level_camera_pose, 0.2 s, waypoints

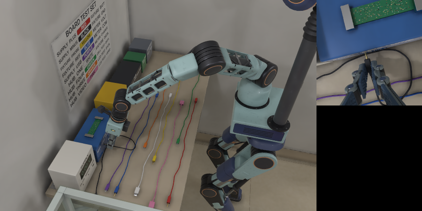R -205 1016 847, -26 96 7, 24 0 97, 11. Base. Camera 1074, 0 68 73, 100 0 0
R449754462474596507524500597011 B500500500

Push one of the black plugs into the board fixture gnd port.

R447754462473596507524500597000
